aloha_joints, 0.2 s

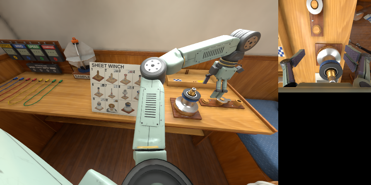R joints -27 110 79 79 71 104 13, 758 -154 1001, -1 -1 -100, -94 -34 1, 111. Torso joints 603. Base. Camera 231 36 1338, 67 31 -67, 42 -91 0
[-0.464, 1.920, 1.380, 1.382, 1.245, 1.811, 0.230, 0.93, 0.603, 0.000, 0.000, 0.000]

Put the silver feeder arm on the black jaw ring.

[-0.317, 1.901, 1.442, 1.226, 1.290, 1.791, 0.256, 0.93, 0.603, 0.000, 0.000, 0.000]
